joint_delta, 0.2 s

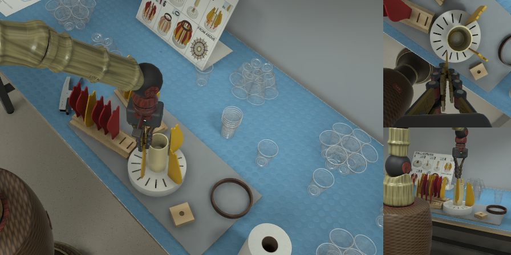R joints 0 2 28 100 1 51 -58, 531 0 1107, -1 1 -100, 84 -55 -1, 3. Torso joints 291. Base. Camera 293 -598 2096, 32 49 -81, 90 -44 9

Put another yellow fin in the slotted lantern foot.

R529536503471496487417497 B500500500
